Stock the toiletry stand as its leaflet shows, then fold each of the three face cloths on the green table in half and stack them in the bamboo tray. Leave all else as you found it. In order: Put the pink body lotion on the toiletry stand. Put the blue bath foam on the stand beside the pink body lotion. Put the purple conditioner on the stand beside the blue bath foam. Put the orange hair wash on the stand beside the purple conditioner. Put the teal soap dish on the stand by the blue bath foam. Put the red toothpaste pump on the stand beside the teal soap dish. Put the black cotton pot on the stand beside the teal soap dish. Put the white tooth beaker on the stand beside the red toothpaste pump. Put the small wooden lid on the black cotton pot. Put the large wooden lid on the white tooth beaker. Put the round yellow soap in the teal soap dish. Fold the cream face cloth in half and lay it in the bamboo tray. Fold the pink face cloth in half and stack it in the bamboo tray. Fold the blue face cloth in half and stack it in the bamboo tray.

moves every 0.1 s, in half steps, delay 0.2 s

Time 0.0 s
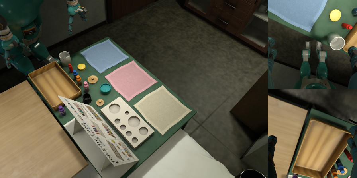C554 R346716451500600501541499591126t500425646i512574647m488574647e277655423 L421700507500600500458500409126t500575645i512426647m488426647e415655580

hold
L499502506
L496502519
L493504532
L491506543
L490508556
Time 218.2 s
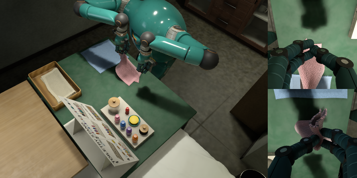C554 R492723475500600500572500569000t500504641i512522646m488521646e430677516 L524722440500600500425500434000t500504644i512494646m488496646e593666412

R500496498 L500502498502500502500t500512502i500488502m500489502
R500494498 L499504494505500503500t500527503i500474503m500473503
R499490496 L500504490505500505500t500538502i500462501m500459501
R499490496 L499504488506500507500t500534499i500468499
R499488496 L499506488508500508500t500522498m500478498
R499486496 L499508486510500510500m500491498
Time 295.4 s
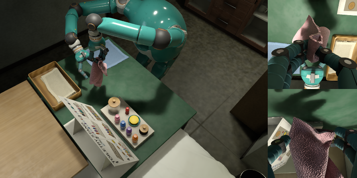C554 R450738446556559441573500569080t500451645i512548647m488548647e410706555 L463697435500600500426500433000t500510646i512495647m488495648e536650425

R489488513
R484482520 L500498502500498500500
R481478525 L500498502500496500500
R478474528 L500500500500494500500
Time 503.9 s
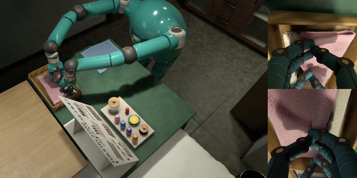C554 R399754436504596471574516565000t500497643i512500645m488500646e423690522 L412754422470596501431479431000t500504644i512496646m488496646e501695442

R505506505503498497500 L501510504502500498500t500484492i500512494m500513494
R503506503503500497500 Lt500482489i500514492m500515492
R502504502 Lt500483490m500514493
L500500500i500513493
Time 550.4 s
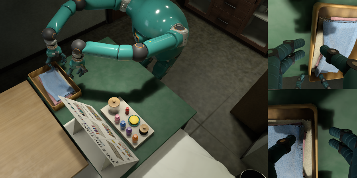C554 R389752469495600495572507569060t500461646i512538647m488538646e420685541 L425735439476597501429483432026t500522646i512479647m488479646e514682435

R505514505
R506512507
R508508508
R508504506
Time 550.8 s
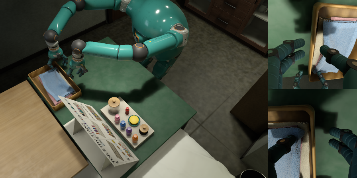C554 R390755470495600495572507569060t500461646i512538647m488538646e419685543 L425735439476597501429483432026t500522646i512479647m488479646e514682435

hold
hold
R500500500
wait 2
R500492500
R500482500
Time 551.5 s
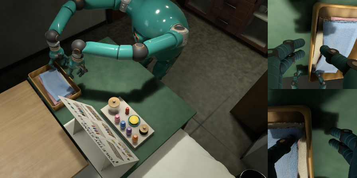C554 R391755471495600495572507569060t500461646i512538647m488538646e419685544 L426735439476597501429483432026t500522646i512479647m488479646e514682435

R500470500
R502462502e502476502
R505456503498500502500
R505452505497500505500
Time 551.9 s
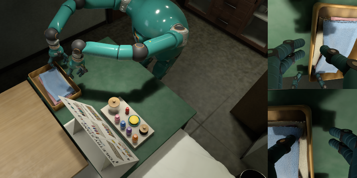C554 R391750472495600495572507569060t500461646i512538647m488538646e419682545 L425735439476597501429483432026t500522646i512479647m488479646e514682435

R508448508497500505500
R512446508495500505500
R512456508495500505500
R510470506497500503500
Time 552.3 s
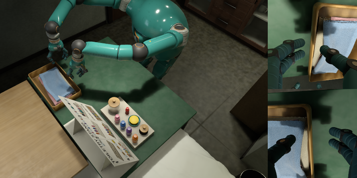C554 R393739473492599492572512569060t500461646i512538647m488538646e419676550 L425735439476597501429483432026t500522646i512479647m488479646e514682435

R505484503
hold
hold
hold
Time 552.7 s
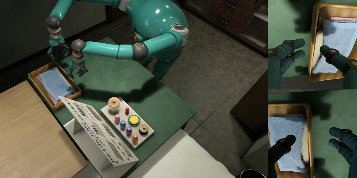C554 R394734474490599491572514569060t500461646i512538647m488538646e419674552 L425735439476597501429483432026t500522646i512479647m488479646e514682435

hold
R506492507498500500500t500492500i500509500m500508500 L508492506498500500500t500508500i500492500m500492500
R514484515498500502500t500483500i500517500m500517500 L516484515t500516500i500484500m500484500
R522474526498500502500t500481500i500519500m500519500 L524474523498500498500t500523499i500477499m500477500
R529470530498500502500 L529468528496500499500t500526499i500473499m500473500
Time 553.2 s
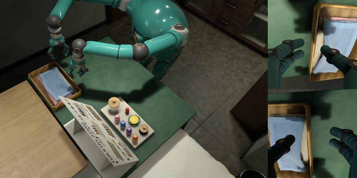C554 R395733475490599490571515568074t500454646i512545647m488545647e419672554 L427733441476597500429483432039t500529646i512472647m488473647e516680434

R533466536 L534462533495500497500t500523500i500477500m500476500
R536464539498500502500 L537462535495500497500t500515500i500485500
R538468543e505476550 L539466538497500497500
R541472544498500500500e506478552 L544470541497500497500e521466495
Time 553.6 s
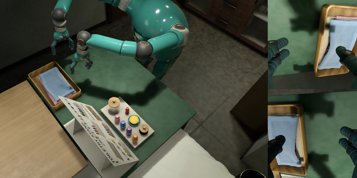C554 R402726482488599489571517568099t500441646i512558647m488558647e418668564 L434726447477597497429481433095t500557646i512445647m488444647e521674431

R541478546498500500500 L546476541495500497500
R542480548 L547478543495500497500
R544486547500500500500 L547486543497500497500
R544484547 L547484543497500497500
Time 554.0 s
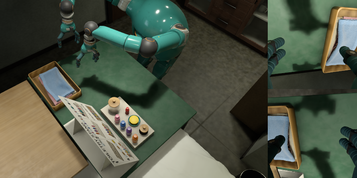C554 R411721492486598487571519568100t500441646i512558647m488558646e420665575 L444721456479598493428480433099t500559646i512443647m488442647e525667430

R542486548500500500500 L549484542497500497500
R541486546498500500500 L547482543497500497500
R538488543 L541486538497500497500
R533490538500500500500 L536490533497500497500
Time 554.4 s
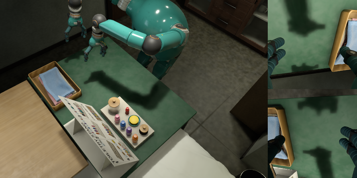C554 R420717502485598486571520568100t500441646i512558647m488558646e421664586 L455717464480598491428479434099t500559646i512443647m488442647e529662429

R525492527 L528492524
R517492519 L520494516500500498500
R509496510 L510496508
hold
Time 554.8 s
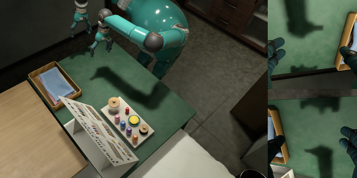C554 R426715509485598485571521567100t500441646i512558647m488558646e422665592 L461715470482598489428479434099t500559646i512443647m488442647e531660430

hold
hold
hold
hold
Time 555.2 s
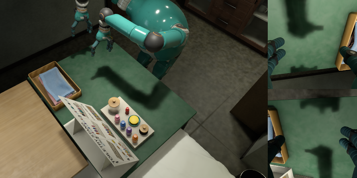C554 R426715509485598486571521567100t500441646i512558647m488558646e422665592 L462715470482598489428479434099t500559646i512443647m488442647e531659430

hold
hold
hold
hold
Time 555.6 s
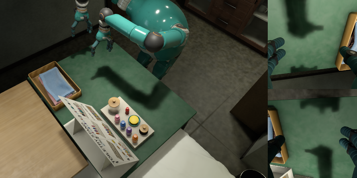C554 R426715509485598486571520568100t500441646i512558647m488558646e422665592 L462715470482598489428480434099t500559646i512443647m488442647e531659430

hold
hold
hold
hold
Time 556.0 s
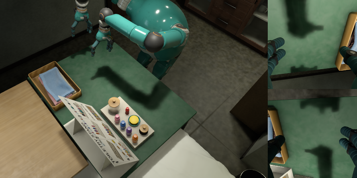C554 R426715509485598486571520568100t500441646i512558647m488558646e422665592 L462715470482598489428480434099t500559646i512443647m488442647e531659430

done
